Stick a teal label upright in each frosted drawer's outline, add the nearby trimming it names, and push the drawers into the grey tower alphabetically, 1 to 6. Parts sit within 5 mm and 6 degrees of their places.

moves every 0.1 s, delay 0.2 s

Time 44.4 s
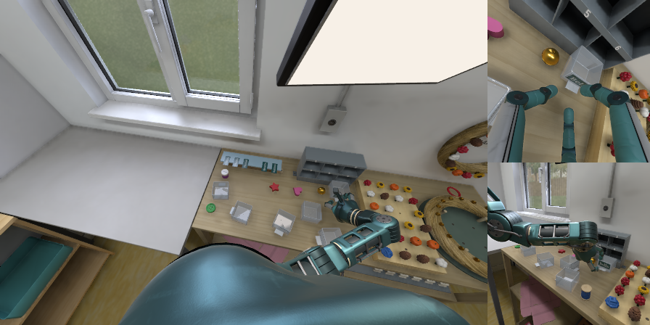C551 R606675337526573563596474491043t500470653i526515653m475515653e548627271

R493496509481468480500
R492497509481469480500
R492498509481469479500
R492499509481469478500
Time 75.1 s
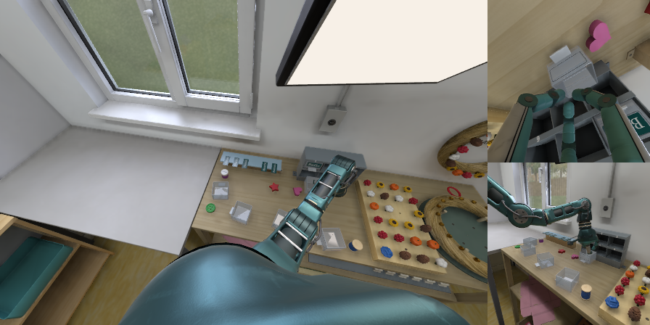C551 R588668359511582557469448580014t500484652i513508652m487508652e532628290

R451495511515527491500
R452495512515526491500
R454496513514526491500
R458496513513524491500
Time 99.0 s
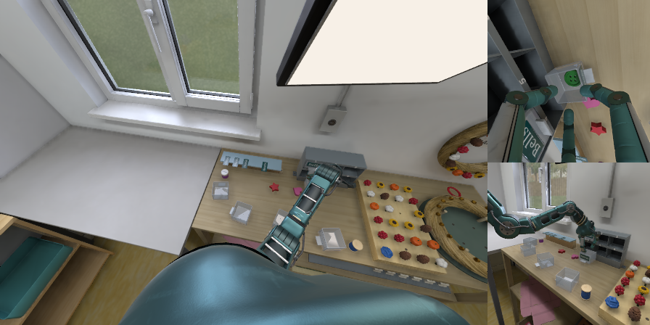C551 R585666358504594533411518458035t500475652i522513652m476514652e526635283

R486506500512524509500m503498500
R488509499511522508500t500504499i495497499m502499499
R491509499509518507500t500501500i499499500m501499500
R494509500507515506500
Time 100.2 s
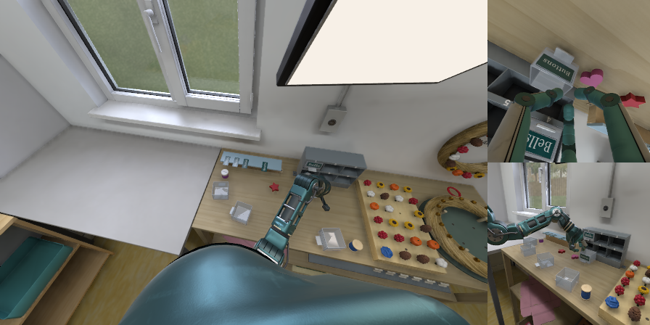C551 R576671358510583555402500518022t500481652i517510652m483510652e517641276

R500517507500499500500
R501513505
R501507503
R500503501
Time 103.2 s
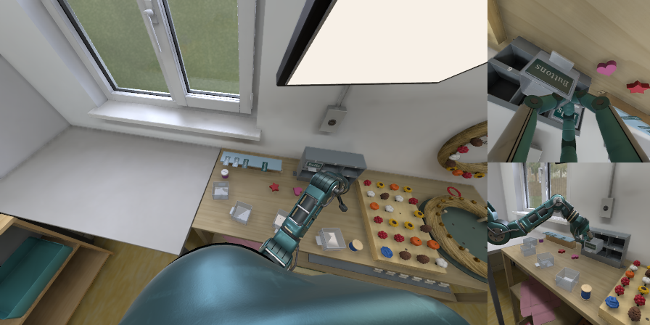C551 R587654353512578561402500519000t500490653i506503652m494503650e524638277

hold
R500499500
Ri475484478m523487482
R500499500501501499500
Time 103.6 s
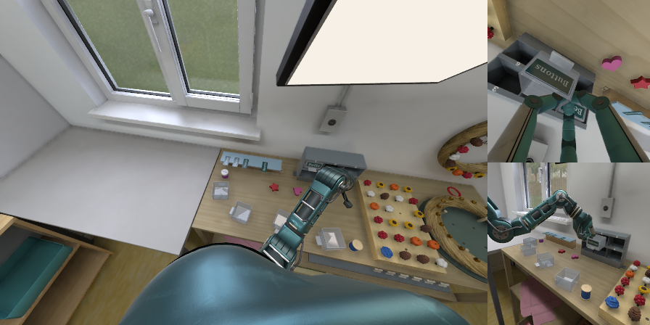C551 R588652354512578561402500519000t500490653i506503652m494503650e525637278

R500501502502502497500i475484478
R500502504502502495500i475484479
R500502505502501496500i475484479
R500501505i475484479
R501500505t500525484i475484479m522487483
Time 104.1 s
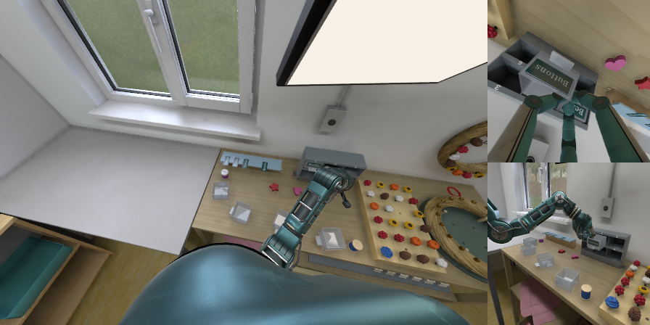C551 R588652355516576563402503521000t500490653i506503652m494503651e524638278

R501499505i475484479
R501500505i475484479
R501501505i475484479
R501500505499500500500i475484479
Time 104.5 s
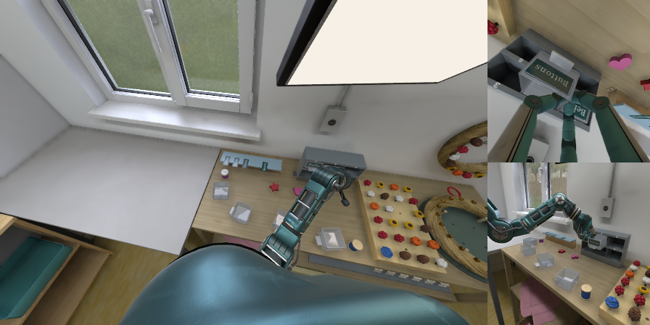C551 R589652357517576563402504521000t500490653i506503652m494503651e524638279

R501498505498500500500i475484479
R501497505497500500500t501526483i475483479
R501498505497500500500t501526483i476483479
R501498505497500501500t501526483i476483479
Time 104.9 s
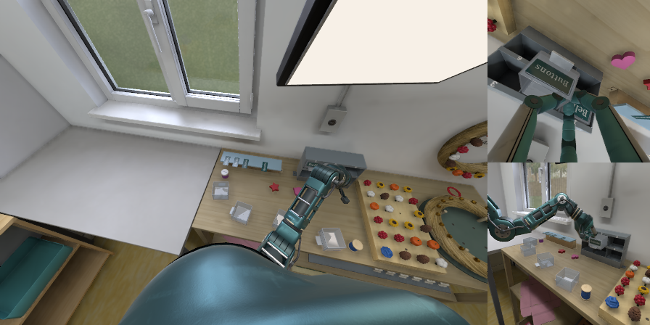C551 R589652360517576562402504521000t500490653i506503652m494503651e525636281

R501498505497500501500t501526483i476483479
R501498505497500500500t501526483i476483479
R501498506498500500500t501526483i476483479
R500498506498500500500t501526483i476483479
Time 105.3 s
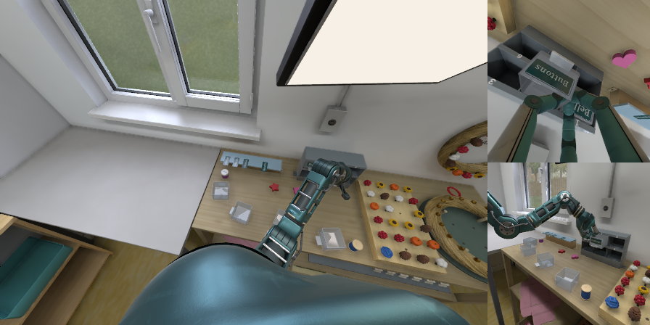C551 R590652362516579559402504521000t500490653i506503652m494503651e526634284

R501498506498500500500t501526483i476483479
R501498505498500500500t501526483i476483479
R501499504498500500500t501526483i476483479
Rt501526483i476483479
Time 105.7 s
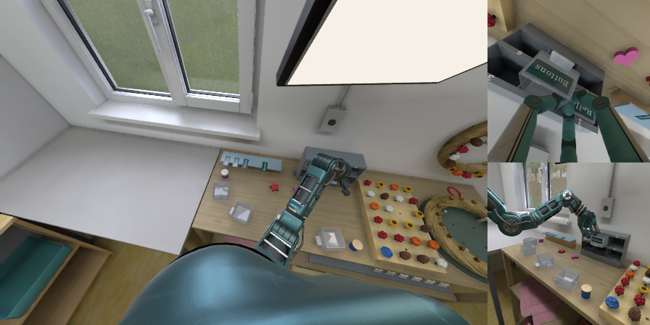C551 R590651365516582556402505521000t500490653i506503652m494503651e528631288

Rt501526483i476483479
Rt501526483i476483479m521488484
Rt501526483i476483479
Rt501517491i485489489m514492491
Rt500503499i497498499m503499499
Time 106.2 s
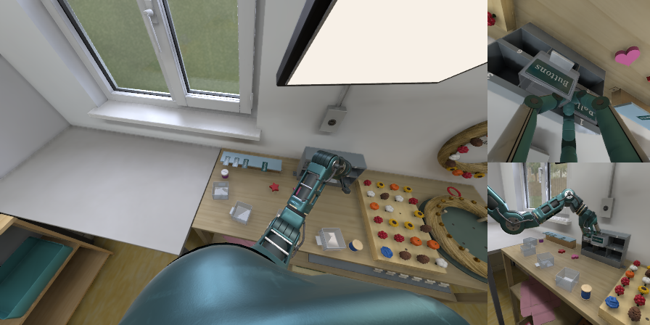C551 R590651365516582554402505520000t500490653i506503652m494503651e528630289

Rt500499500i501500500m499500500
Rt500499500i501501500m499501500
R500500500t500499499i501501499m499501499
Rt500499499i502501499m498501499
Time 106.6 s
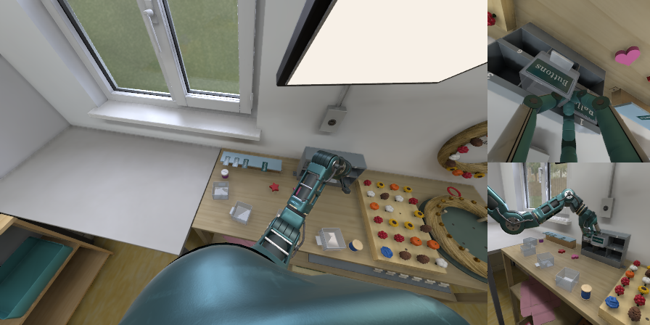C551 R591651365516582554402505521004t500487654i508504653m492504651e528630289

Rt500498499m498501500
Ri502501500m498501500
R500497499
R499489496t500501500
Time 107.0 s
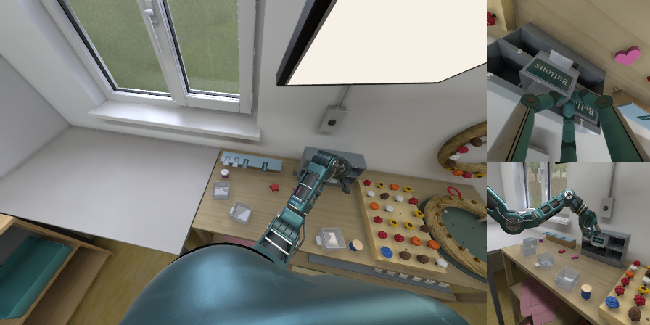C551 R591651365516582554402505521007t500486653i509505652m491505651e528630289

R500485490500498499500t500501500i502501500
R504486480500492495500m499501501
R507492471500486492500m498501502
R509498468500482489500i501501501
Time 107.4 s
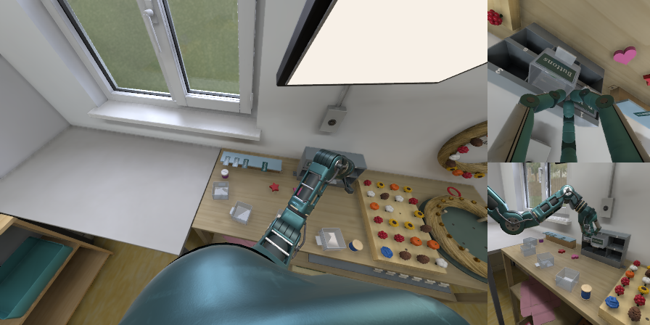C551 R591646361516582555402508516009t500486652i511506652m490506651e529632286

R510507471500481488500
R511517482500481488500
R510523491500484490500
R508523497500489493500
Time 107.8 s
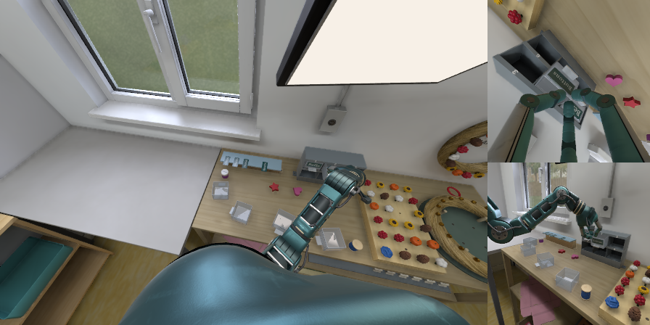C551 R595648350513580559404524489011t500486652i512507653m488507653e527638275

R505517500500494496500
R502509500
hold
hold
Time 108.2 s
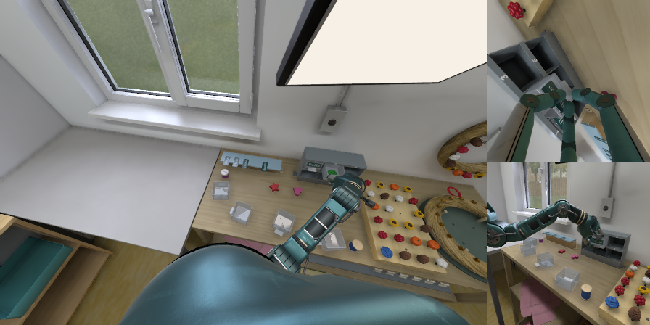C551 R598655349512579560407531478011t500486652i512507653m488507653e527639271

hold
R501499506
R502498511
R503498514
R503498515
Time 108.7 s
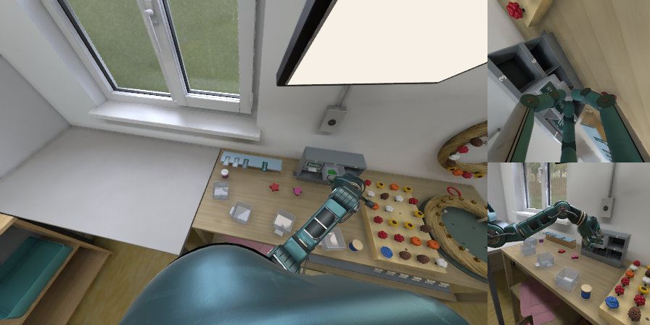C551 R598656350512579560407531479011t500486652i512507653m488507653e527639272

R503498516
R503498516500499500500
R503499515
R502499514
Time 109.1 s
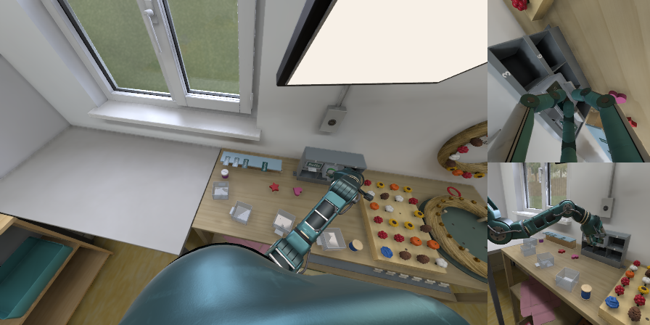C551 R599655357512579560407531478011t500486652i512507653m488507653e530636277

R502500512
R502500510
R502500508
R501500506
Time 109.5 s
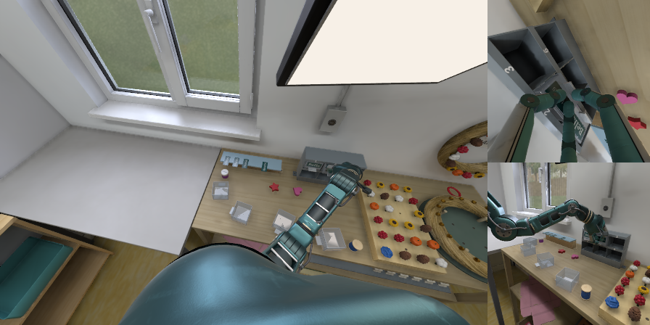C551 R600655363512579560407531478011t500486652i512507653m488507653e532633280

R501500505
R501500504
Rm499500500
Rt500498501
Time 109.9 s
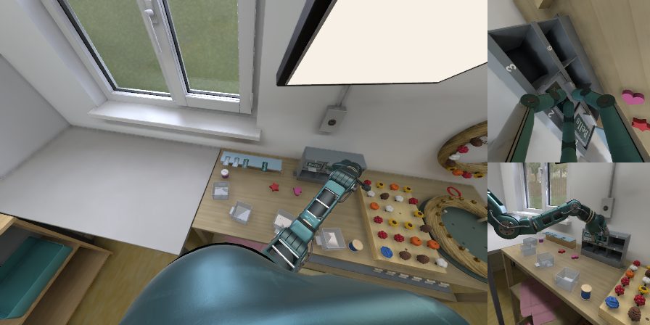C551 R601655365512579560407531478011t500487652i512507653m488507653e533632282

hold
R500499502t500497501
R500499500t500494501i502501500m496502500
R497497493t500487501i507504500m490506500
R491496485t500486501m490506500
R477498484499499500500t500493500m495503500
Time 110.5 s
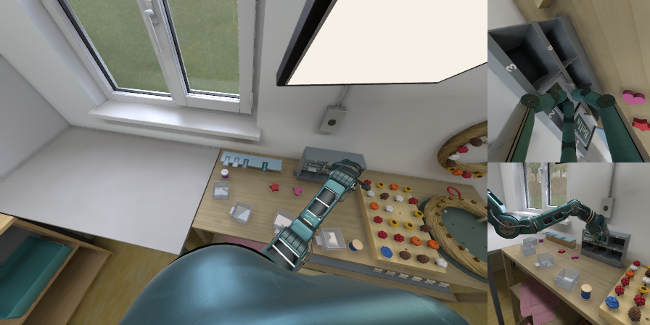C551 R601654365512579560407531478013t500485652i513507653m487508652e532633281

R462499488496498501500t500500499
R449502495490495501500t500503500
R442505502485491501500
R438506505480488502500
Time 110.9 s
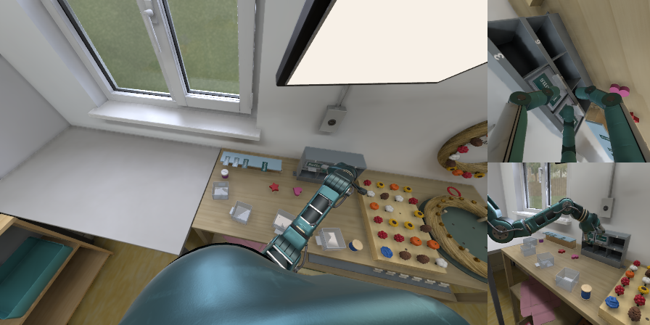C551 R591653360511580559408530476030t500475652i519511653m480512652e526637277

R438505506477487503500
R438505506476486503500
R437505506476485503500
R437505506476485502500
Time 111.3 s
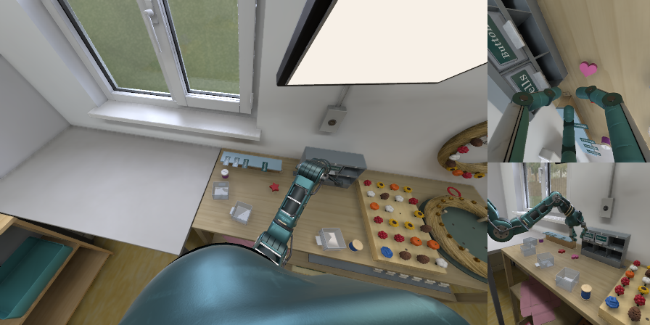C551 R566656360502593537412519456029t500477653i519511653m480511652e519638282

R438506506476486502500
R438506506476486503500
R438506506476486503500
R438506506476486502500
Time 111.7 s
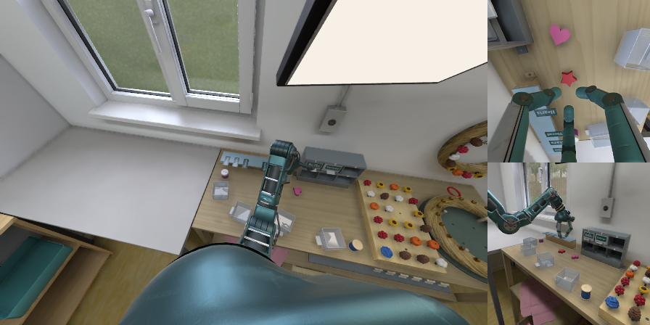C551 R536659361495600497425494434029t500477653i519511653m480511652e509631297

R438507506477486502500
R440506505479488502500
R444506505482490502500
R451506504486492502500
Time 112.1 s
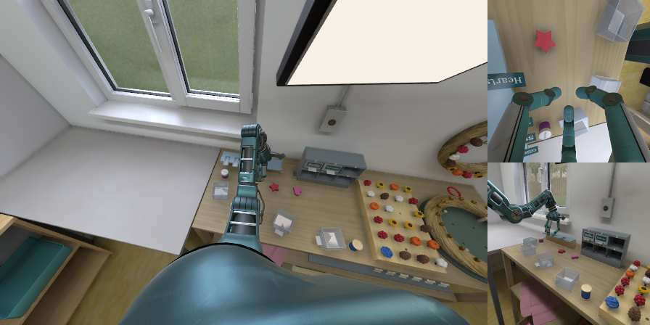C551 R513661362496594466439471427029t500477653i519511653m480511652e500624307

R458506502491495502500
R465506501495497501500
R472507502
R482510501
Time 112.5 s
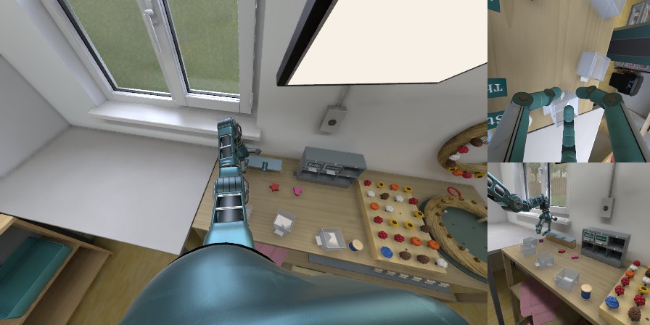C551 R489664363500584445449453428029t500477653i519511653m480511652e487610317

R491511501
R497507500
hold
R500501500
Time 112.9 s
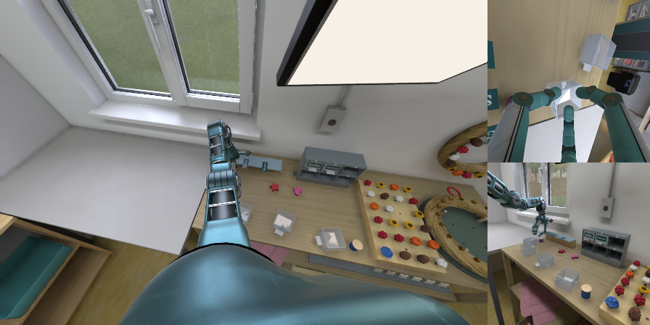C551 R483668364500583444450452428029t500477653i519511653m480511652e485609318

hold
hold
R501507498
R502515495499499501500
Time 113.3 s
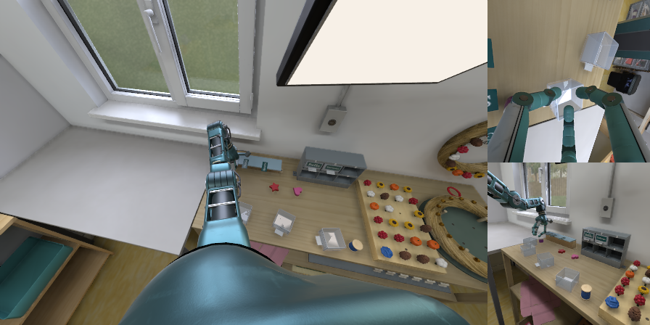C551 R482668364500583445449452428029t500477653i519511653m480511652e484609318

R501520492
R501519492
R500517494
R500512496
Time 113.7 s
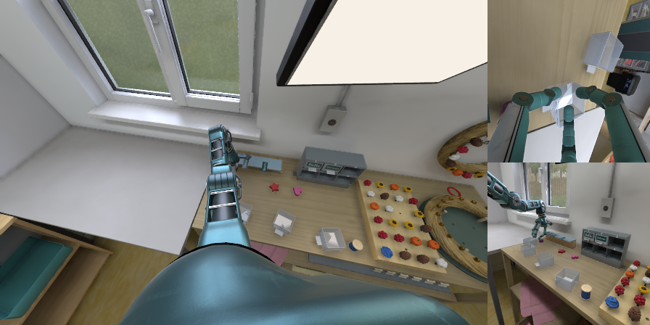C551 R483674361500583444451451428029t500477653i519511653m480511652e485612316

R499506497
hold
R500500500
hold
